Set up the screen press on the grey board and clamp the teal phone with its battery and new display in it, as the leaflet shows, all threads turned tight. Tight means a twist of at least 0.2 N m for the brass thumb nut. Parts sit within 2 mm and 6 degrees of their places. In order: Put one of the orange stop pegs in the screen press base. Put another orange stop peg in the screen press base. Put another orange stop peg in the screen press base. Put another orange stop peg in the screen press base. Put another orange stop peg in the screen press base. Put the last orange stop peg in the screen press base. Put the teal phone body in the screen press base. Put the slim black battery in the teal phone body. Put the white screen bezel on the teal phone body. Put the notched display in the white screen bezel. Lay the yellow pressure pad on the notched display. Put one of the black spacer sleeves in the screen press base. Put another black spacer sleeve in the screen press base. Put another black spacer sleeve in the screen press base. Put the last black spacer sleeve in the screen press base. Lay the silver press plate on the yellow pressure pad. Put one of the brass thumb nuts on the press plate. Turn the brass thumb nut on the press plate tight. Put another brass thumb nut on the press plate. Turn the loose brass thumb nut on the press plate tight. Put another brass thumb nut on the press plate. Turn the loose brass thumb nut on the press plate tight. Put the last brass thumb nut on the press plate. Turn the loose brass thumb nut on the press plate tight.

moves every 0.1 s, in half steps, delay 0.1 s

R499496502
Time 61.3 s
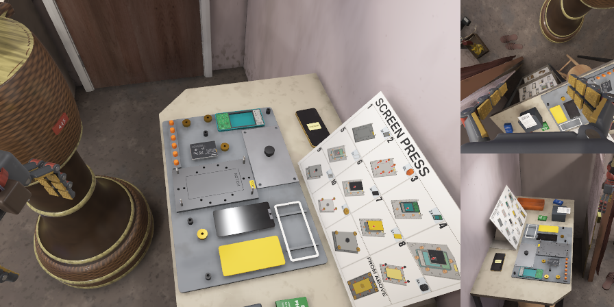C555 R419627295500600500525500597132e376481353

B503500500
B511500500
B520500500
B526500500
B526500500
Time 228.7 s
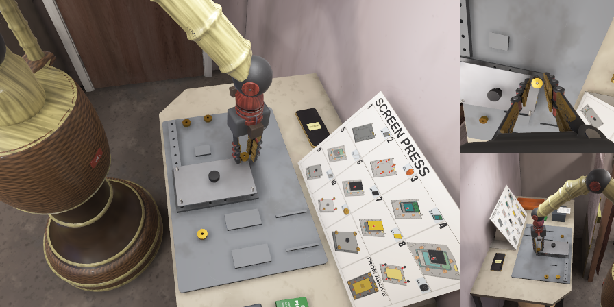C555 R509678372500600500580500559032e432538383

R498496499500388500500
R498496499500388500500
R498496499500388500500
R498498499500388500500
R498496499500388500500
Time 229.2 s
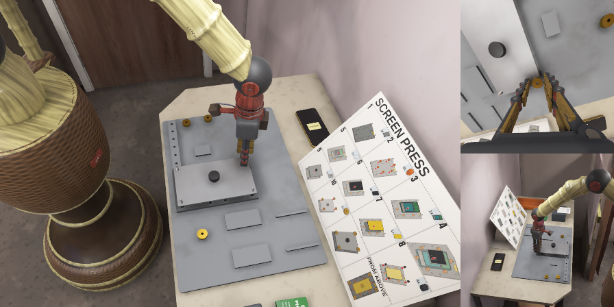C555 R509678372500600500490500600032e432538383

R498496499500388500500
R498496500500388500500
R498498500500386500500
R496498499500386500500
R498496499500388500500
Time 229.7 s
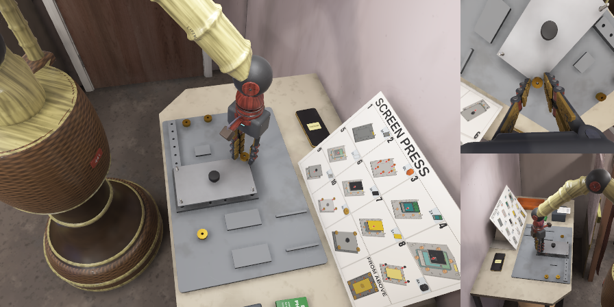C555 R509679372500600500410500543032e432538383

R498496499500388500500
R498496499500388500500
R496496499500388500500
R498496499502388500489
R498496499502386500500
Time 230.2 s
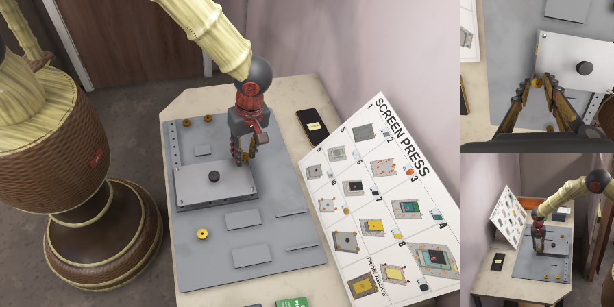C555 R509678372500600500416500445032e432538383

R498496499500394500500
R498496499500434500500
R498498500500474500500
Re512500499
hold
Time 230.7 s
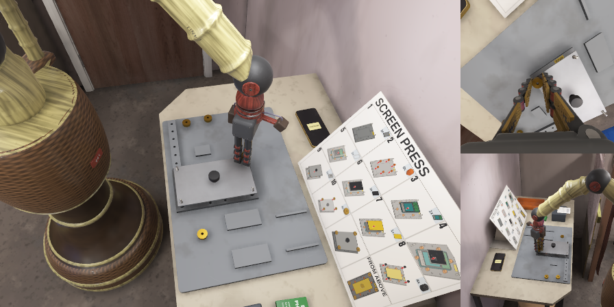C555 R509678372500600500464500407024e432538383

R498498499500502500496
hold
hold
R498498499500546498500
R498496499500592498500
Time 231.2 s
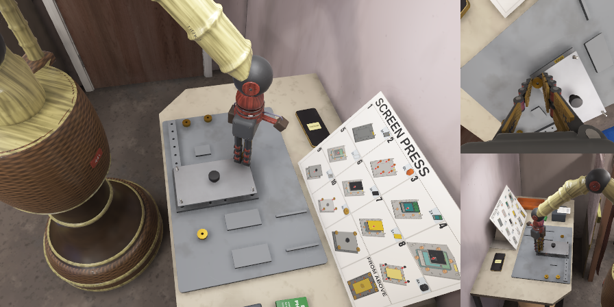C555 R509678372500600500460500408023e432537383

R498496499500612500500
R498496499502612500500
R498496499502612500500
R496496499500612500500
R496496499500612500500
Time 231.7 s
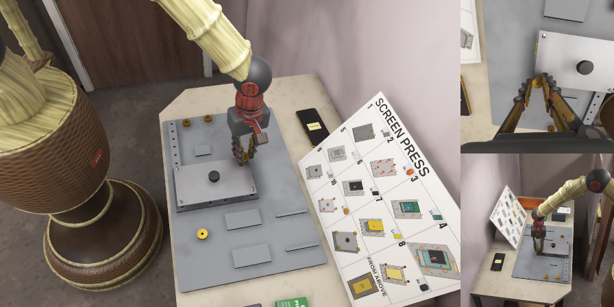C555 R509679372500600500401500485023e432537383

R496496499500612500500
R496496499500612500500
R496496499500614500500
R496496499502614500500
R496496501502612500500
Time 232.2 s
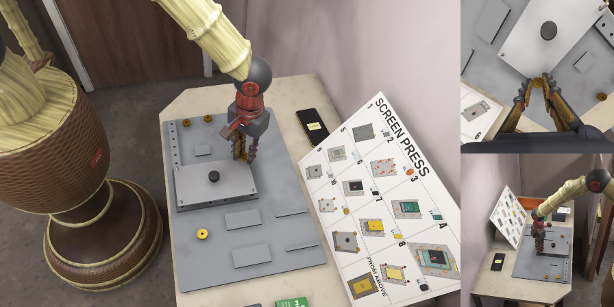C555 R509679372500600500436500577023e432537383

R498496500500612500500
R498496500500612500500
R498496500502612500500
R498496500502614500500
R498496500500614500500
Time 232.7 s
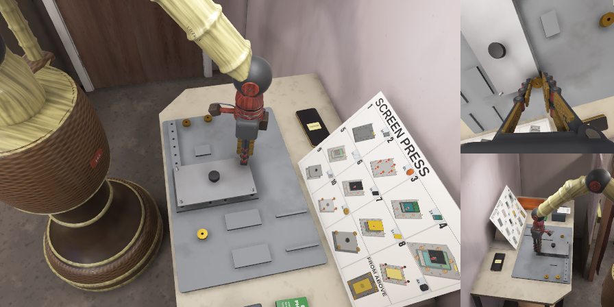C555 R509679372500600500532500595023e432538383

R498496500500612500500
R498496500500612498500
R498496500500612498500
R498496500502612500500
R500496498502612500500
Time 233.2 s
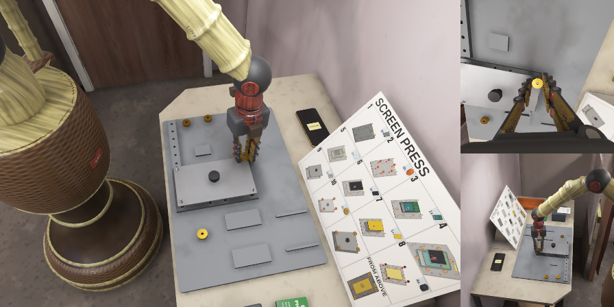C555 R509679372500600499598500521023e432538383

R500496498500614500500
R500496498500614498500
R500496498500612498500
R500496498500612498500
R498496499500612500500
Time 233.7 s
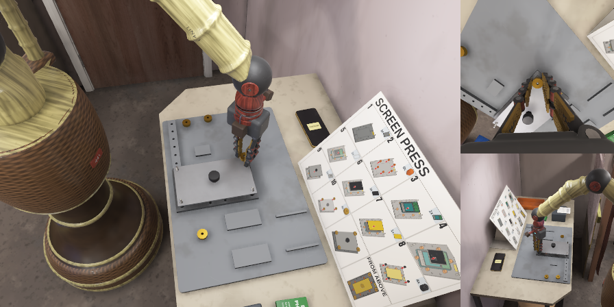C555 R509679372500600500569500427023e432538383

R498496499500606500510
R498494499500568500508
hold
hold
hold
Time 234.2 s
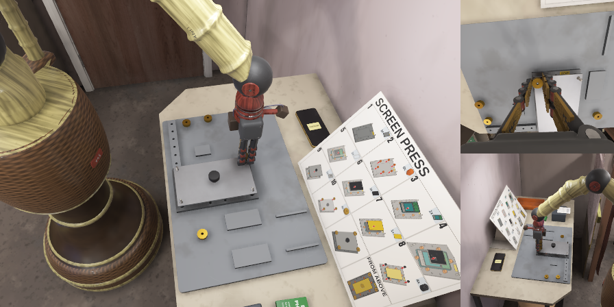C555 R509679372500600500515500401023e432538383

hold
R498496499
hold
R498498499500494500500
R498498499500456500500
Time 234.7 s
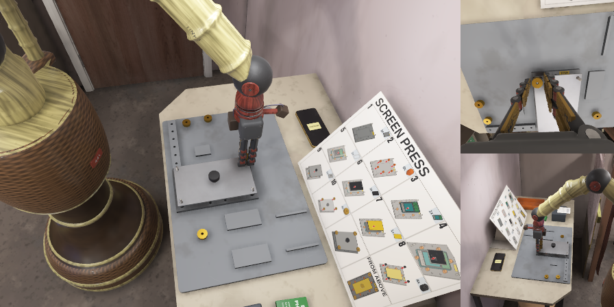C555 R509678372500600500516500401031e432538383

R498496499500414500500
R498496499500392500500
R498496499500386500500
R498498499500386500500
R498498499502388500500
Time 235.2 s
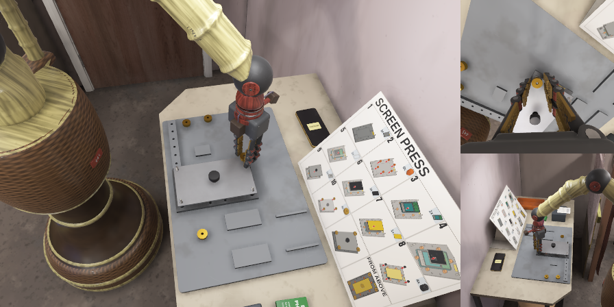C555 R509678372500600500583500445031e432538383

R496496499502388500500
R496496499500388500500
R498496499500388500500
R498496500500388500500
R500496498500386500500
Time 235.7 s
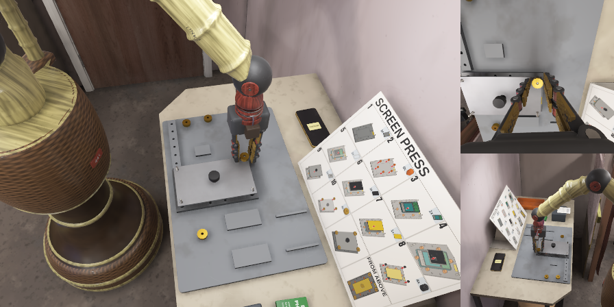C555 R509678372500600500591500542031e432538383

R498498499500386500500
R498498499500388500500
R498496499500388500500
R498496499500388500500
R498496499500388500500
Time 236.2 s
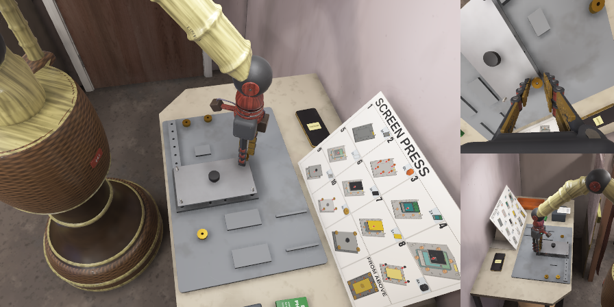C555 R509679372500600500510500599031e432538383

R498496499500388500500
R498496499500386500500
R498496499500386500500
R498498499500388500500
R498496499500388500500
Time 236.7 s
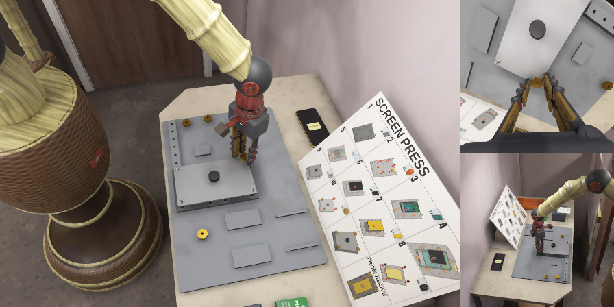C555 R509678372500600500420500560031e432538383

R498496499500388500500
R498496499500388500500
R498498499500388500500
R498498499500388500500
R498496500502386500489
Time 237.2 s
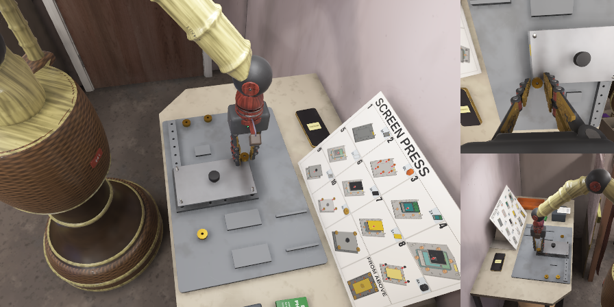C555 R509679372500600500407500463031e432538383

R498496500502386500500
R498496499500396500500
R498496499500434500500
R496496499500474500500
hold
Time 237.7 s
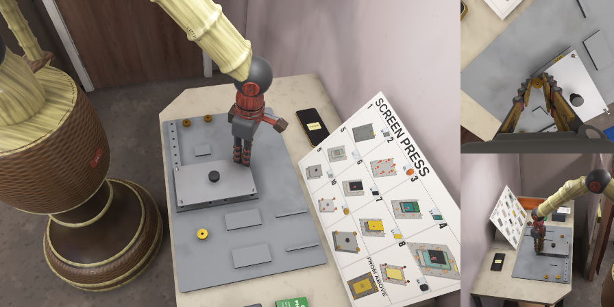C555 R509679372500600500463500407024e432538383

hold
R498496499500502500496
Re512500499
hold
hold
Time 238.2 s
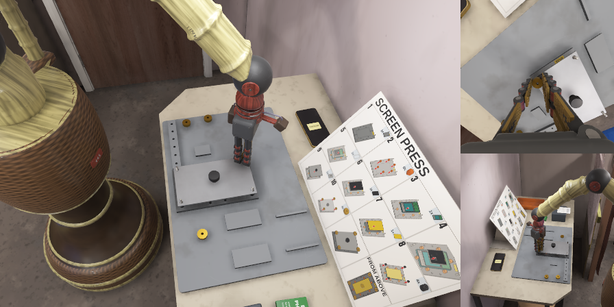C555 R509679372500600500463500407024e432538383

hold
R498496499500546500500
R498496499500590500500
R498496499500610500500
R496496499500612500500
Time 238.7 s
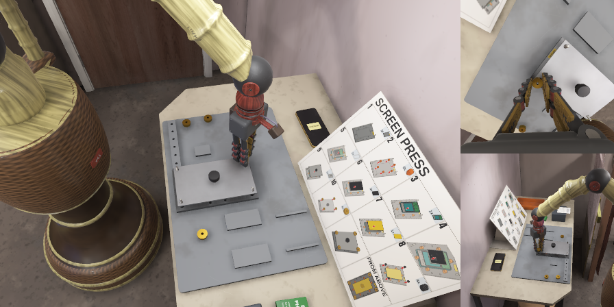C555 R509679372500600500422500438024e432538383

R496496499500614500500
R496496499500614500500
R496496499500612500500
R496496499500612500500
R496496499500612500500
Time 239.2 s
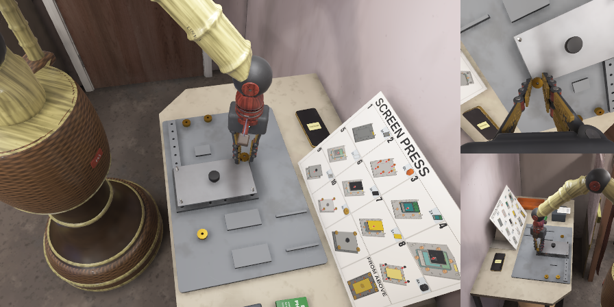C555 R509679372500600500406500535024e432537383

R496496499500612500500
R496496501500612500500
R498496500502614500500
R498496500502614500500
R498496500500612500500
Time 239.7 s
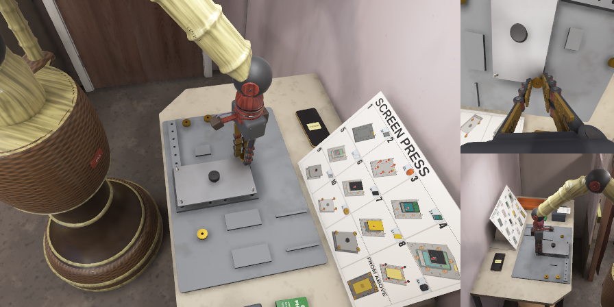C555 R509679372500600500482500598024e432538383

R498496500500612500500
R498496500500612500500
R498494500501614498500
R498494500500614498500
R498494500500612500500
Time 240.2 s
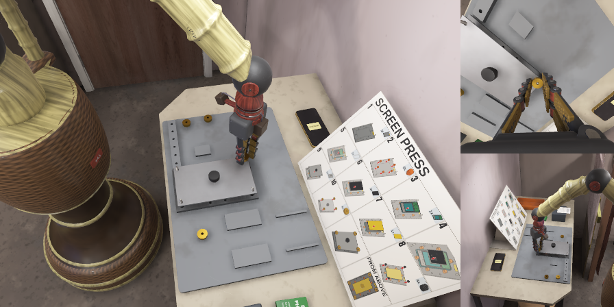C555 R509679372500600500575500566024e432538383

R498494500502612500500
R500494498502612500500
R500494498500612498500
R500494498500614498500
R500494498500614500500
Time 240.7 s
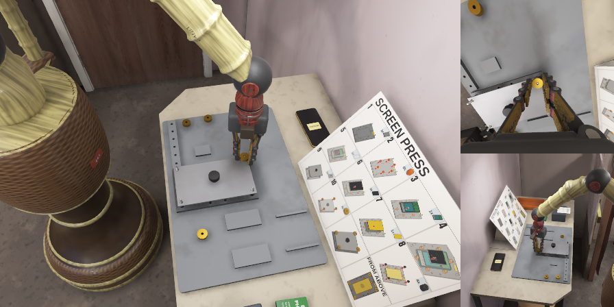C555 R509679372500600500596500471024e432538383

R500494498500612500500
R498494499500612498500
R498494499500612498500
R498494499500606500510
R498494499500568500508
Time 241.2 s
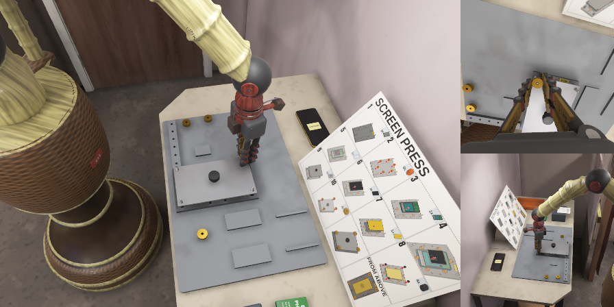C555 R509679372500600500526500403024e432538383

hold
hold
hold
R498498499500500500500
R498498499500492500500
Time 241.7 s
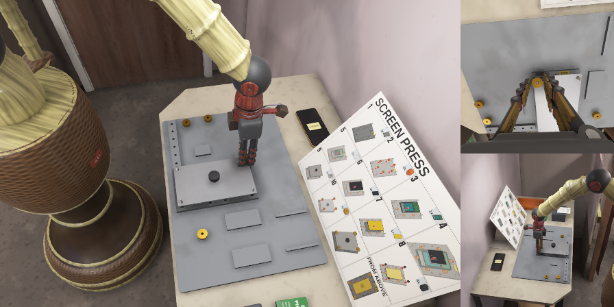C555 R509678372500600500515500401032e432538383

R498498499500454500500
R498496499500414500500
R498496499500392500500
R498496499500388500500
R498498499500388500500
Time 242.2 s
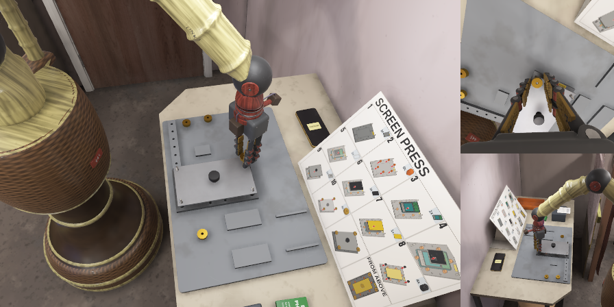C555 R509678372500600500577500436032e432538383

R498496499500388500500
R498496499500386500500
R498496499500386500500
R498498499500388500500
R498496499500388500500
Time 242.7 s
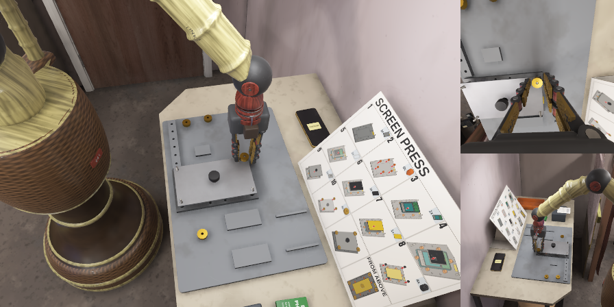C555 R509679372500600500594500533032e432538383

R498496499500388500500
R498496499500388500500
R498498499500388500500
R498496499500386500500
R498496499500386500500
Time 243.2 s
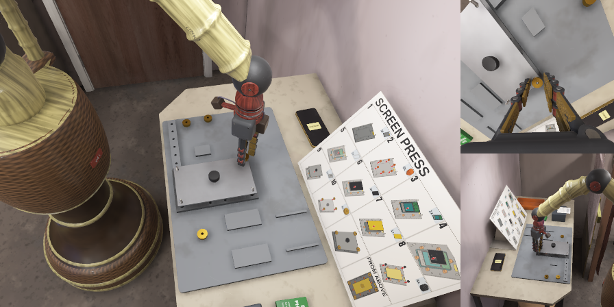C555 R509679372500600500520500598032e432538383

R498496500500388500500
R498498500500388500500
R498496499500388500500
R498496499500388500500
R498496499500388500500
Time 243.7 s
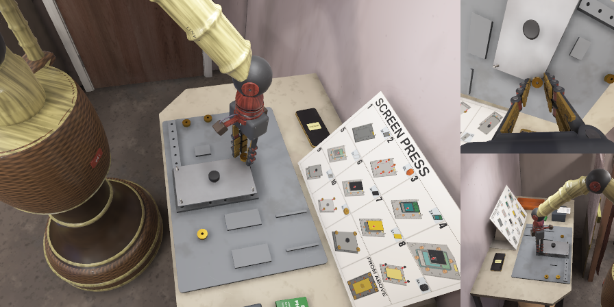C555 R509678372500600500427500568032e432538383

R496498499500386500500
R498496499500386500500
R498496499500388500500
R498496499500388500500
R496498499500388500500
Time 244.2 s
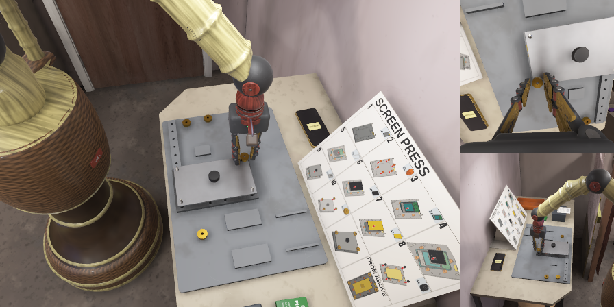C555 R509679372500600500404500472032e432538383

R498496499500388500489
R498496499502388500500
R498496500502394500500
R498498499500432498500
hold
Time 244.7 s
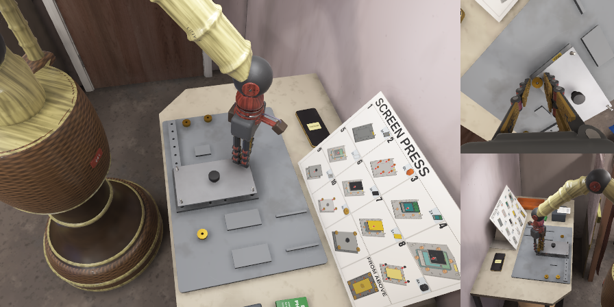C555 R509679372500600500462500407028e432538383

R498496499500496500500
hold
hold
R498494499500502500496
hold
hold
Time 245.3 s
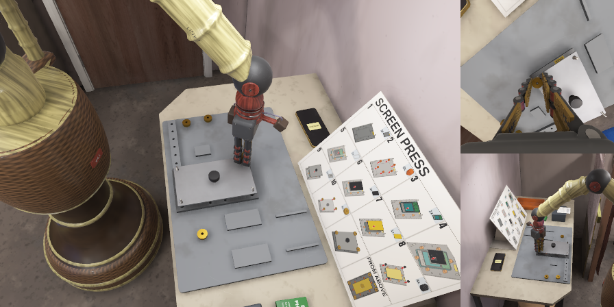C555 R509679372500600500464500407024e432538383

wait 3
R498492499
hold
hold
R498492499500546498500
R498492499500592498500
R498492499500610500500
R498492499502612500500
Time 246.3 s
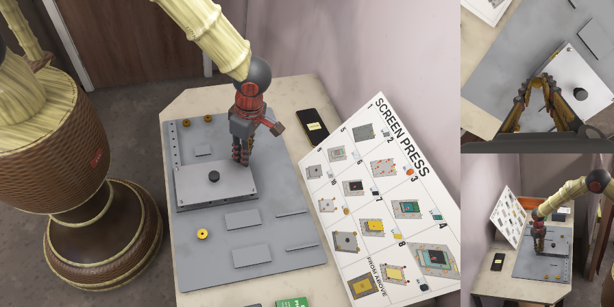C555 R509679372500600500428500430024e432538383

R498492499500612500500
R498492499500612500500
R498492499500612500500
R498492499500614500500
R498492499500614500500
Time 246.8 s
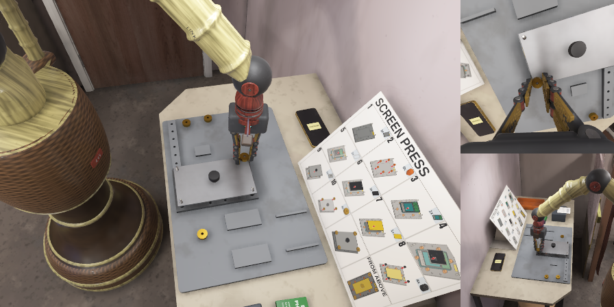C555 R509679372500600500403500525024e432538383

R498492499502614500500
R498492499502612500500
R498492499500612500500
R498492499500612500500
R498492499500614500500
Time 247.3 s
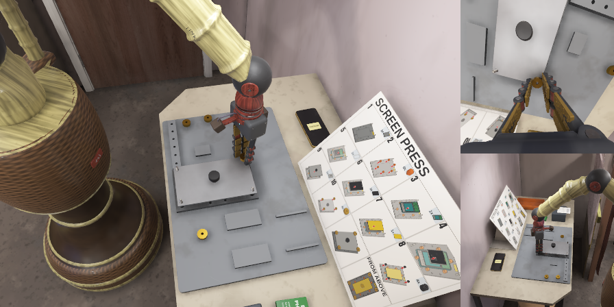C555 R509679372500600500471500596024e432538383

R498492499500614500500
R498492499500612500500
R498492499500612498500
R498492499500612498500
R498492499502614500500
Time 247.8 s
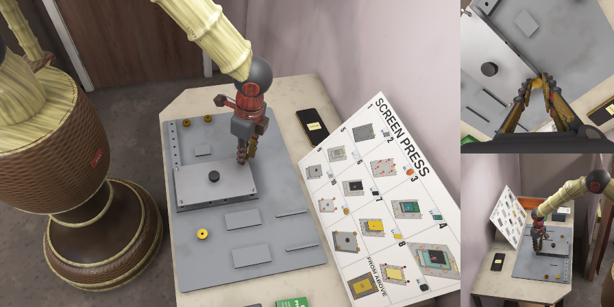C555 R509679372500600499567500574024e432538384

R498492499502614500500
R498492499500612500500
R498492499498612499500
R498492499500612498500
R498492499500614498500
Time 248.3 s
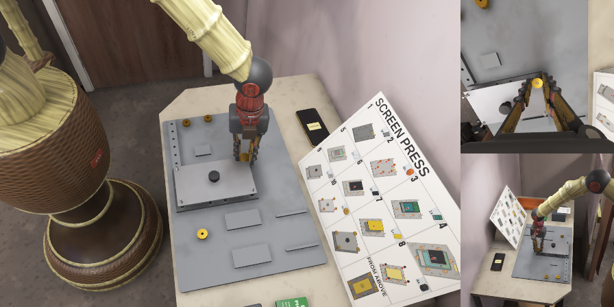C555 R509679372500600500598500481024e432538383

R498492499500614500500
R498492499500612500500
R498492499500612498500
R498492499500606498510
R498492499500568500508
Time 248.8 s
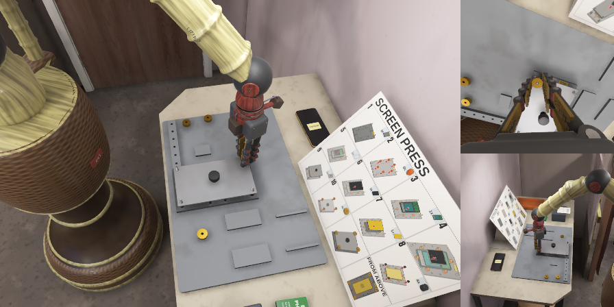C555 R509679372500600500534500406024e432538383

hold
R498492499500504500500
hold
hold
R496500501500492500500
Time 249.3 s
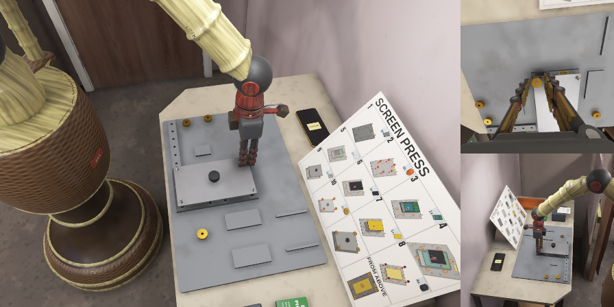C555 R509678372500600500514500401032e432538383

R498498499500454500500
R498496499500414500500
R498496499500394500500
R498496499500390500500
R498498499500390500500
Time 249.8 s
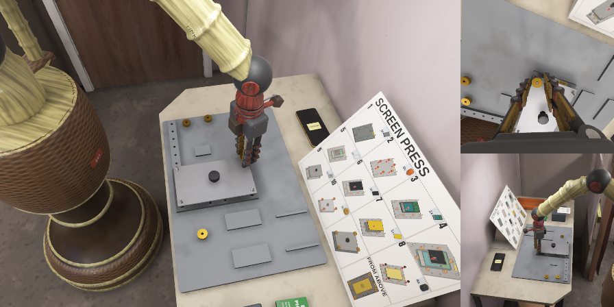C555 R509678372500600500569500428032e432538383

R498498499500390500500
R496496499500390500500
R496496499500390500500
R498496499500390500500
R498498499500390500500
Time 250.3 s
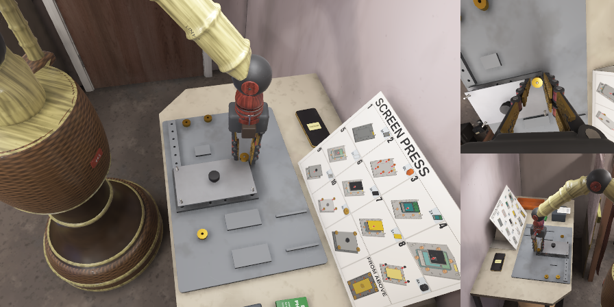C555 R509678372500600500598500520032e432538383

R498496499500390500500
R498496499500390500500
R498496499500390500500
R498498499500390500500
R498498499500390500500
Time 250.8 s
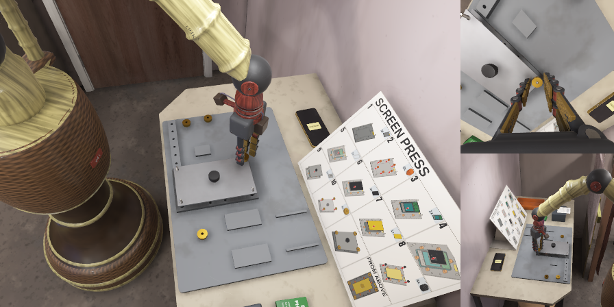C555 R509678372501600500536500593032e431538383

R498496499500390500500
R498496499500390500500
R498496499500390500500
R498496499500390500500
R498496499500388500500
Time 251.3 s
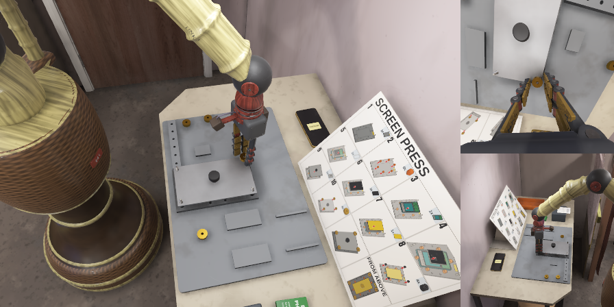C555 R509678372500600500441500580032e432538383

R498496499500388500500
R498498500500390500500
R498496500500390498500
R498496499500390498485
R498496499500390500500
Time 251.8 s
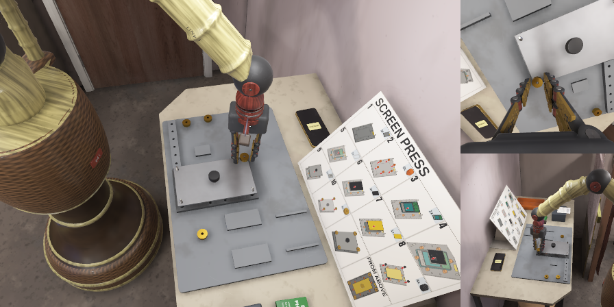C555 R509678372500600500400500492032e431538383

R498498499500398500500
R498498499500434500500
hold
hold
hold
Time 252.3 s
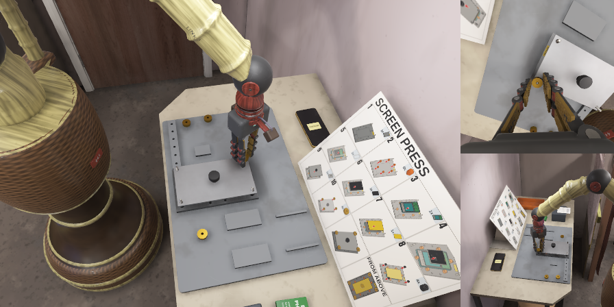C555 R509678372500600500422500438024e432538383

hold
hold
R496496499500542500490
R496496499500586500500
R496496499500606500500
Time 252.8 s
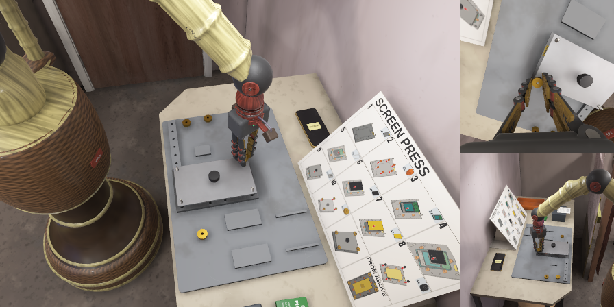C555 R509678372500600500411500455023e432538383

R496496499500608500500
R496496499500608500500
R496496499500606500500
R496496499500606500500
R496494499500608500500
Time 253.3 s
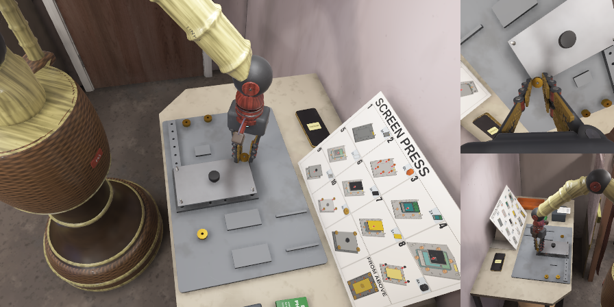C555 R509678372500600500412500547023e432538383

R498494500500608500500
R498494500500608500500
R498494500500608498500
R498494500500608498500
R498494500500606500500
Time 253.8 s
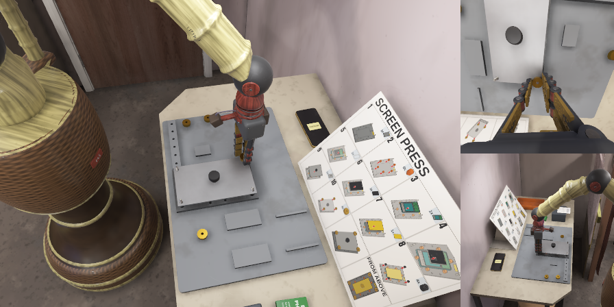C555 R509678372500600500490500600023e431538384

R498494500502606500500
R498494500502606500500
R498494500500606498500
R498494500500606498500
R500494500502606500500
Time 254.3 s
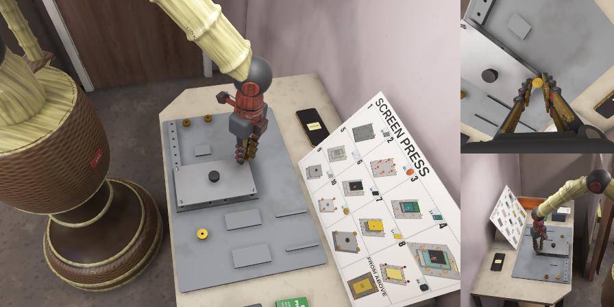C555 R509678372500600499576500565023e431538384

R500494498502606500500
R500494498500608498500
R500494500500608498500
R500494498500608500500
R499496496500608500500
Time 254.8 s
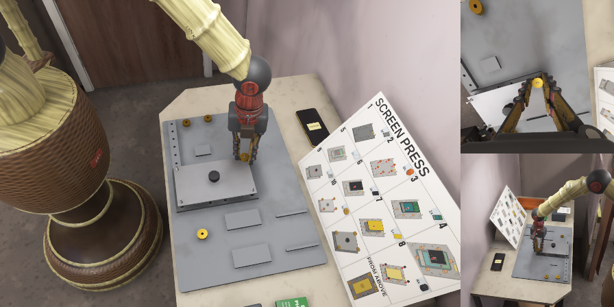C555 R509678372500600500596500474024e432538383

R497496497500602498500
R497496497500576498500
R498496499500548500490
R500496498500522500490
R500496498500508500490
